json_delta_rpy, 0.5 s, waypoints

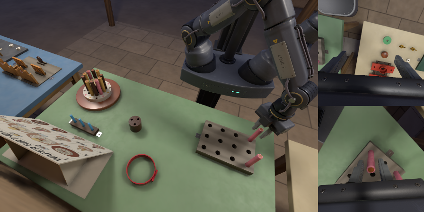R 388 149 110, 0 0 -100, 79 61 0, 32. L 330 439 264, 0 0 -100, 0 100 0, 110. Base. Camera 813 -169 659, -61 -16 -78, -28 96 3

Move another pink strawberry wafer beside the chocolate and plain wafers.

{"right": {"position": {"x": -0.2, "y": 0.2, "z": 0.1}, "grip": 0.14}, "left": {"position": {"x": 0.1, "y": -0.1, "z": 0.0}, "rotation": {"roll": 0.1, "pitch": -0.1, "yaw": 0.0}}, "base": {"forward": 0.3, "left": 0.0, "turn_left": 0.0}}
